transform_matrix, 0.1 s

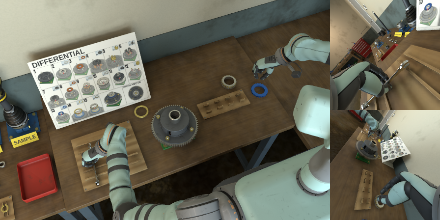R 473 -229 203, 0 0 -100, 58 82 0, 0, tips 12 30 105, 13 48 106, 5 37 63. L 463 463 26, 3 7 -100, 0 -100 -7, 2, tips 13 -33 103, 18 -47 104, 3 -49 104. Base. Camera -87 366 1180, 49 -18 -85, -37 -93 -1
right matrix: -0.816 0.578 0.002 0.473 0.578 0.816 0.002 -0.229 -0.001 0.003 -1.000 0.203; gripper: 0.000; thumb: 0.012 0.030 0.105; index: 0.013 0.048 0.106; middle: 0.005 0.037 0.063
left matrix: 1.000 -0.003 0.029 0.463 -0.005 -0.998 0.067 0.463 0.029 -0.068 -0.997 0.026; gripper: 0.002; thumb: 0.013 -0.033 0.103; index: 0.018 -0.047 0.104; middle: 0.003 -0.049 0.104
base: 0.000 0.000 0.000

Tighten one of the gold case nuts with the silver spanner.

right matrix: -0.816 0.578 0.002 0.473 0.578 0.816 0.002 -0.229 0.000 0.003 -1.000 0.203; thumb: 0.013 0.031 0.104; index: 0.013 0.048 0.105
left matrix: 1.000 -0.003 0.028 0.463 -0.005 -0.998 0.069 0.463 0.027 -0.069 -0.997 0.026; gripper: 0.004; thumb: 0.013 -0.032 0.103; index: 0.018 -0.048 0.104; middle: 0.003 -0.050 0.104
